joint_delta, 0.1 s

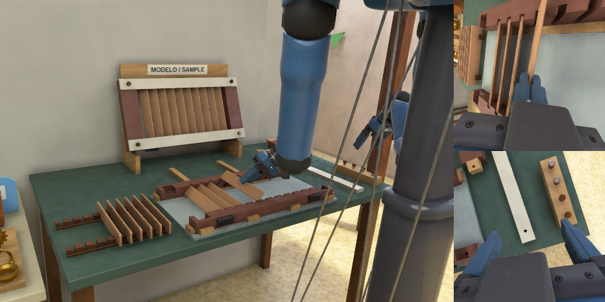R joints 38 -7 128 19 -95 -32, 420 -389 181, 52 0 -85, 0 -100 0, 94. L joints -37 11 77 -47 -101 31, 476 120 65, 26 71 -66, 9 -70 -71, 6. Torso joints 776. Base. Camera -603 728 558, 86 -42 -30, -43 -90 5

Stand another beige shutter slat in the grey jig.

L509492496502514503494 B500500500
